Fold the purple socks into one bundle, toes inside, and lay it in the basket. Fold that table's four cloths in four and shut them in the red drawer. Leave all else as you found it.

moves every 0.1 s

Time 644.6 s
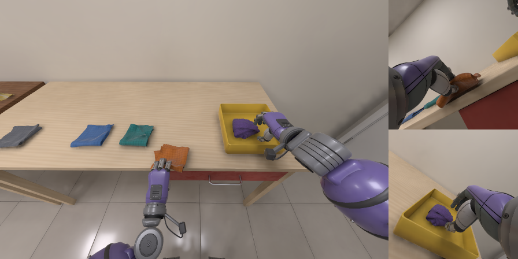C548 R560591330500590544501456590044t515517624i521576625m504576625r488577622e609576232 L475614307501553585499585447002t515461624i521444626m504444625r487449622e413597210 E500548

L500473511486501500500t500499500m500501500r500501500e499500504
L500475512486501500500t500499500e500502513
L499478512485500500500t500499500i500501500e502504520
L500480512485500500500t500499500
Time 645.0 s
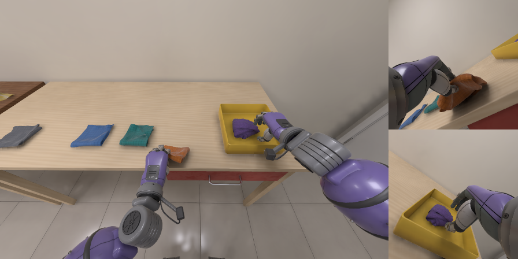C548 R560591330500590544501456590044t515517624i521576625m504576625r488577622e609576232 L474603313501572569499569428003t515462624i521445626m504444625r487450622e414598215 E500548

L501482512485500500500
L500482513485500500500
L500481513485500500500
L501481512485500500500
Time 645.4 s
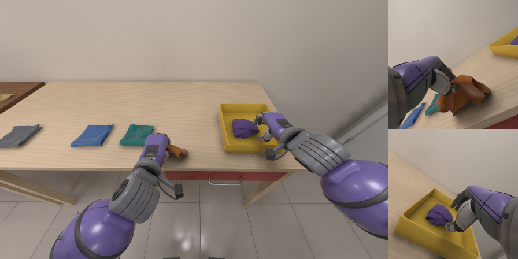C548 R560591330500590544501456590044t515517624i521576625m504576625r488577622e609576232 L475596317501585552499552415003t515462624i521445626m504445625r487450622e418601229 E500548

L501479512485500500500
L500477512485501500500e518497552
L500476513485501500500e520493554
L500479511487500500500e520490547
